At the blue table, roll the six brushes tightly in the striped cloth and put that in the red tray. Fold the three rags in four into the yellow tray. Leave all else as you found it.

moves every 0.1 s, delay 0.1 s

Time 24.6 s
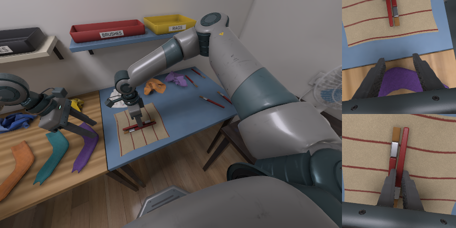C549 R454630339500600500462500593013e530530357 L411611318532594513538500408059e338557242 E477549

hold
hold
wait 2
R504482501500500500504
R508468502500501500506
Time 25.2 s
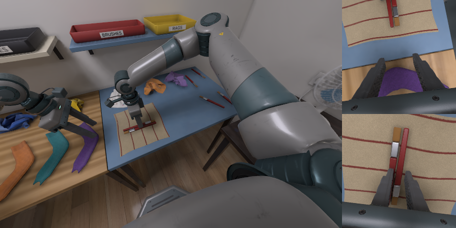C549 R455630339500600500461500592024e530530357 L411611318532594513538500408059e338557242 E477549

R513467505
R518478505500502500500e518486499
R524488509500504500500
R530491512500507500503
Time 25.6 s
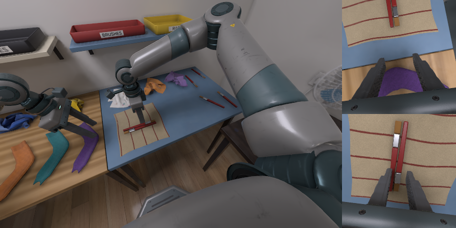C549 R459620341500600500463500593030e536524357 L411611318532594513538500408059e338557242 E477549

R537493514500509500500
R542493516500511500500
R546494517500512500500e547496499
R549494519500513500500e550496497
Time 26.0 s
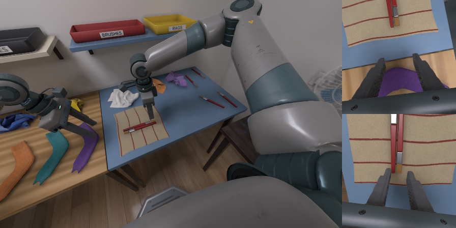C549 R472617347500600500474500597033e549522357 L411611318532594513538500408059e338557242 E477549

R552495520500514500500e552499495
R554496521500515500503e554500492
R556497522500516499500
R556497521500516499503
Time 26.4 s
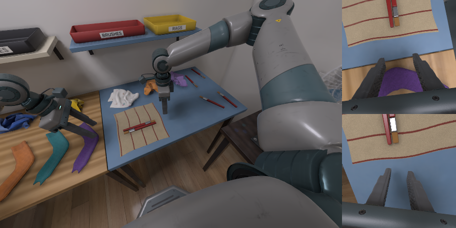C549 R491616354499600500492500600036e569521355 L411611318532594513538500408059e338557242 E477549

R555497521500516499500
R553498521500515500500
R551498520500514500500e545507484
R549498519500514499500e540507484
